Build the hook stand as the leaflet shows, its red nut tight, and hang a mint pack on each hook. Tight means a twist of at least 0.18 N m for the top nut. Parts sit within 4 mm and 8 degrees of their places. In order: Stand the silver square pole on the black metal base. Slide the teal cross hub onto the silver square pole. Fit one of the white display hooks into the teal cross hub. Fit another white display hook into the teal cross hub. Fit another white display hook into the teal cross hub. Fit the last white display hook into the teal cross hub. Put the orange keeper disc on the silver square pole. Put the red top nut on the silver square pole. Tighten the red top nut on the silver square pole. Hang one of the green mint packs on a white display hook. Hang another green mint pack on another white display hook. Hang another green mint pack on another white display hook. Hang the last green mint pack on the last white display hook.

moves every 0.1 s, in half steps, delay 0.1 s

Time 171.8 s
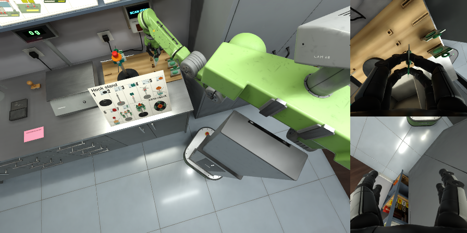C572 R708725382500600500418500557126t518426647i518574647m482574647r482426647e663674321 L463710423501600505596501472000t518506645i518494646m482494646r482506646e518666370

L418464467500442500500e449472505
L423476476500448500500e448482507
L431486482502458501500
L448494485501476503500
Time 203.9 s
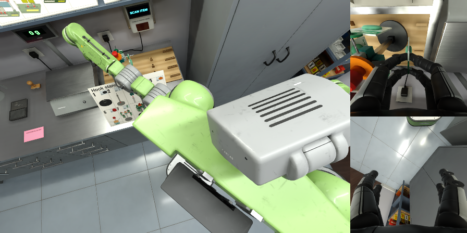C572 R668725333500600500421500561126t518426647i518574647m482574647r482426647e620674274 L388703401502599516403506475000t519506646i518493646m482494646r482507646e447658345

L513498501504500491500
L513498501501500492500e496496500
L513498499501500492500
L513498499503500493500
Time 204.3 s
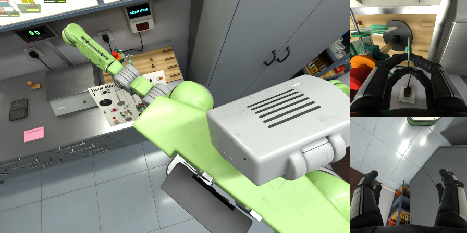C572 R668725333500600500421500561126t518426647i518574647m482574647r482426647e620674274 L391703402508598517404512475000t519506646i518493646m482494646r482507646e447657345

L513496499503500493500
L515500500502500490500
L515498500503500493500
L515500500503500493500
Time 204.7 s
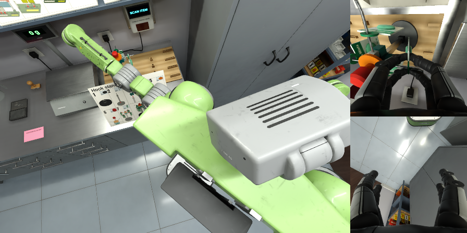C572 R668725333500600500421500561126t518426647i518574647m482574647r482426647e620675274 L394703403514597519405519476000t519506646i518493646m482494646r482507646e446656345

L510500497
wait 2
Lt500480489i500530481m500528482r500472483
L500498496t500493497i500511495m500511495r500490495
L498498495t500501500i500499500m500499500r500501500
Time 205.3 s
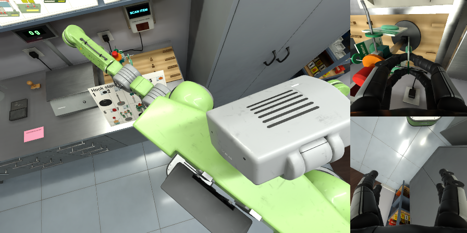C572 R668725333500600500421500561126t518426647i518574647m482574647r482426647e620675274 L396704403517597520405521476000t519506646i518493646m482494646r482507646e446656345

L498498495t500501500i500499500r500501500
Lt500501500i500499500m500498500r500501500
Lt500502499i500499499m500499499r500501499
Lt500505499i500494499m500495499r500505499
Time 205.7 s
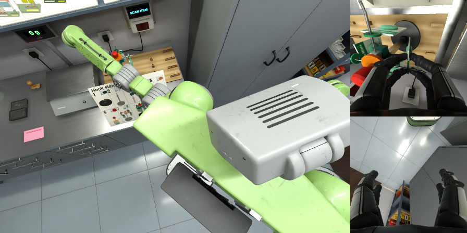C572 R668725333500600500421500561126t518426647i518574647m482574647r482426647e620675274 L395704403517597520405521476001t519508647i518491647m482491646r482509646e446656345

Lt500507499i500493499m500493500r500507500
Lt500505500i500495500m500494501r500506501
Lr500502501
hold
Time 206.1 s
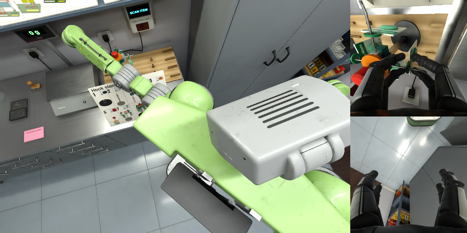C572 R668725333500600500421500561126t518426647i518574647m482574647r482426647e620675274 L395704403517597520405521476013t519515646i518485646m482486646r482515646e446656345

hold
hold
hold
hold
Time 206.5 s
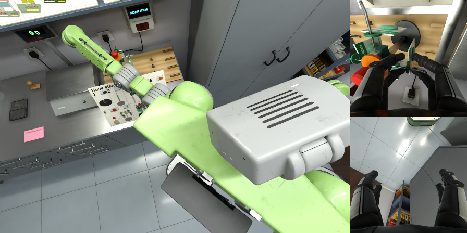C572 R668725333500600500421500561126t518426647i518574647m482574647r482426647e620675274 L395704403517597520405521476014t519515646i518485646m482485647r482515646e446656345

L500478496t500503500i500497500m500497500r500503500
L498460495
L498448495
L500440494
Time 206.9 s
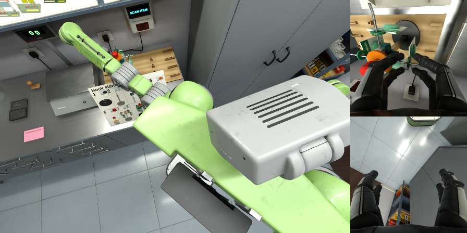C572 R668725333500600500421500561126t518426647i518574647m482574647r482426647e620675274 L395699403517597520405521476018t519517646i518483646m482483647r482517646e446653345

L501430486501500503500
L505426472504498506500
L510432452506498511500
L513440434507498514500
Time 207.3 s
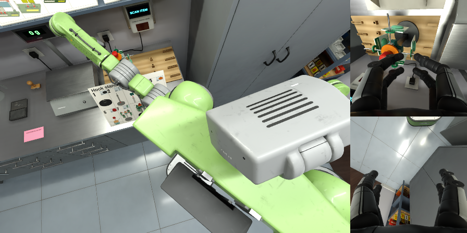C572 R668725333500600500421500561126t518426647i518574647m482574647r482426647e620675274 L395684399513597522405518475020t519518646i518482646m482482647r482518646e446647343

Re499502502 L515442424507496516500e539496447
L513444423509496516500
L513446425509498516500
L513452430506498513500
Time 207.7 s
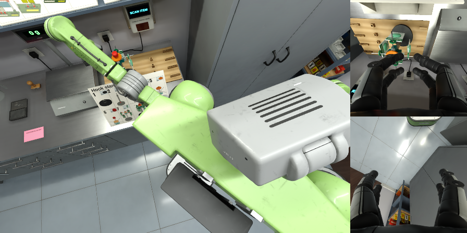C572 R668725333500600500421500561126t518426647i518574647m482574647r482426647e620675274 L397671384499596529404507473020t519518646i518482646m482482647r482518646e455648332

L509460445504498510500
L505472461503500508500
L503486477501500503500
hold
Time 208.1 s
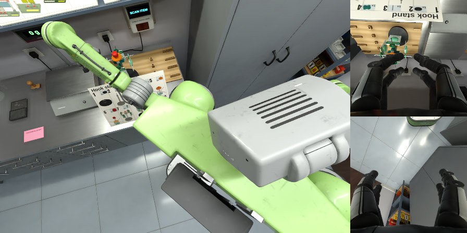C572 R668725333500600500421500561126t518426647i518574647m482574647r482426647e620675274 L399664375491594533404500472020t519518646i518482646m482482647r482518646e460649324

hold
hold
L501498496
hold
Lt500506500i500494500m500494500r500507500
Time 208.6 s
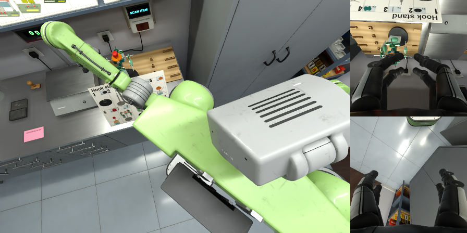C572 R668725333500600500421500561126t518426647i518574647m482574647r482426647e620675274 L399663374491594532404500472020t519518646i518482646m482482647r482518646e461648324

Lt500512500i500488500m500488500r500512500
Lt500514500i500486500m500486500r500514500
hold
Lm500494500r500506500
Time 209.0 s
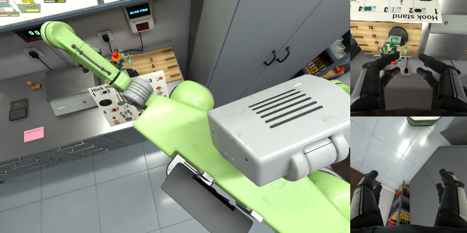C572 R668725333500600500421500561126t518426647i518574647m482574647r482426647e620675274 L399663374491594532404500472043t519530646i518471646m482471647r482529647e461648324

hold
hold
hold
hold
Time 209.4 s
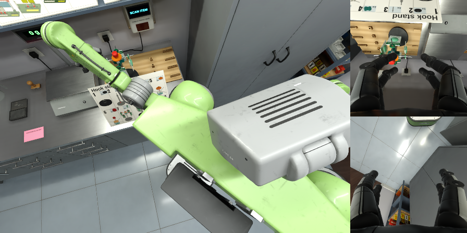C572 R668725333500600500421500561126t518426647i518574647m482574647r482426647e620675274 L399663374491594532404500472049t519533646i518467646m482467647r482533646e461648324

hold
hold
hold
hold
